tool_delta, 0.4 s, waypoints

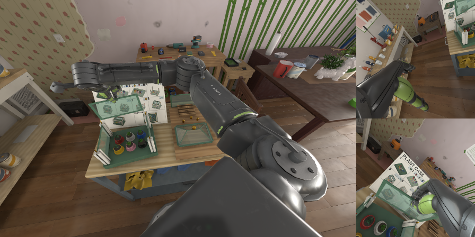R -297 347 434, 1 99 15, -31 -14 94, 0, tips 15 41 124, 24 53 125, 6 53 125, -10 43 56, -22 42 51. L -491 282 -144, 0 100 0, 63 0 -78, 96, tips 15 12 123, 21 -106 124, 4 -106 125, -13 -107 122, -28 -104 102. Base. Head -39 48. Camera 625, 0 74 67, 100 0 0

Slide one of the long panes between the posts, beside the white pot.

R502497525500500500500t509551460i493472483m498472480r500500500l500500500 L501500500500500500500
